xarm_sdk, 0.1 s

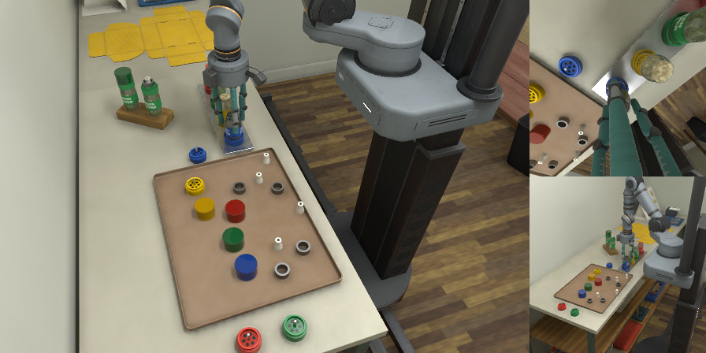R 400 -155 76, 0 0 -100, -5 -100 0, 53. Base. Camera 588 718 766, -21 -67 -71, -95 31 0
arm.set_servo_cartesian([400.4, -155.3, 76.1, -179.9, 0.1, -2.6])
arm.set_gripper_position(355)
base.move(0.0, 0.0, 0.0)

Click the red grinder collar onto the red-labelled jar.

arm.set_servo_cartesian([400.4, -155.3, 85.1, -179.9, 0.1, -2.6])
base.move(0.0, -0.1, 0.0)
